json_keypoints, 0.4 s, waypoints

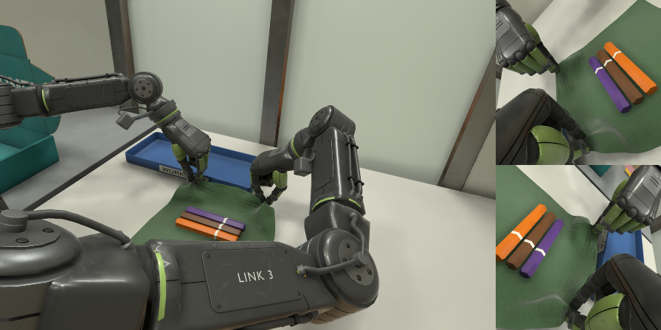R 557 -212 47, 8 1 -100, -4 100 1, 0, tips 16 39 123, 17 54 124, 6 45 63, -10 43 56, -22 42 51. L 538 -32 49, 8 0 -100, -8 100 0, 0, tips 15 -45 125, 15 -60 126, 7 -45 63, -10 -43 56, -22 -41 51. Base. Camera -17 -419 499, 78 35 -52, 44 -89 6
{"right": {"points": [547.1, -213.3, 166.8, 557.0, -221.8, 47.1, 556.3, -201.9, 47.3], "thumb": [16.0, 39.5, 122.6], "index": [16.5, 53.9, 123.8], "middle": [6.5, 44.6, 63.0], "ring": [-10.2, 43.3, 55.8], "little": [-22.0, 42.2, 50.9]}, "left": {"points": [528.3, -32.4, 169.0, 536.7, -22.1, 49.3, 538.4, -42.1, 49.4], "thumb": [15.1, -45.5, 124.6], "index": [15.5, -59.7, 126.1], "middle": [6.6, -45.1, 63.1], "ring": [-9.9, -43.0, 55.9], "little": [-21.7, -41.4, 51.0]}, "base": [0.0, 0.0, 0.000]}

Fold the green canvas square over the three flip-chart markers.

{"right": {"points": [476.4, -220.6, 185.0, 520.0, -227.4, 73.0, 519.3, -207.5, 73.2], "thumb": [16.0, 45.3, 120.6], "index": [17.6, 47.8, 121.7], "middle": [6.5, 44.7, 63.0], "ring": [-10.7, 42.9, 56.3], "little": [-21.6, 42.2, 51.0]}, "left": {"points": [457.0, -34.8, 186.1, 498.9, -21.6, 73.9, 500.5, -41.5, 74.0], "thumb": [16.0, -56.9, 120.4], "index": [17.3, -46.4, 121.8], "middle": [6.5, -45.1, 63.1], "ring": [-10.3, -42.6, 55.9], "little": [-21.0, -40.6, 51.7]}, "base": [0.0, -0.1, 0.000]}
